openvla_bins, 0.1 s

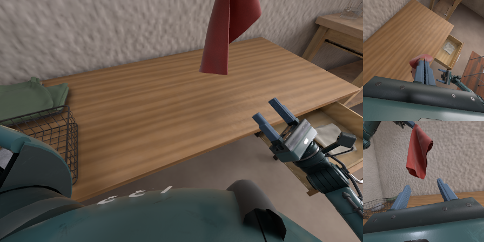R 217 -27 402, -62 -78 12, 74 -53 42, 68. L 89 -317 241, 45 17 87, 71 52 -47, 2. Base. Head 20 49. Camera 1294, 0 -66 -75

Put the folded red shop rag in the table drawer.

126 127 128 133 126 132 157 128 126 126 129 122 121 0 128 128 128 128 128
